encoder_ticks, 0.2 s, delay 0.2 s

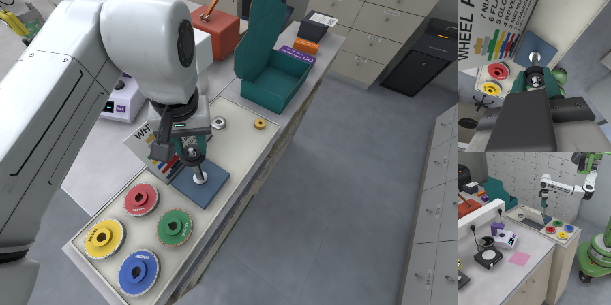R joints -88 81 82 94 -81 -98 -19, 703 313 180, 0 0 -100, 25 -97 0, 37. Torso joints 536. Base. Head 8 60. Camera 508 205 520, 49 7 -87, 14 -99 0
1048,2968,2984,3114,1123,927,1829,37,536,0,0,2048,2139,2731

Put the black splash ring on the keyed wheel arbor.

985,2917,2990,3198,1200,1011,1814,31,536,0,0,2048,2139,2731
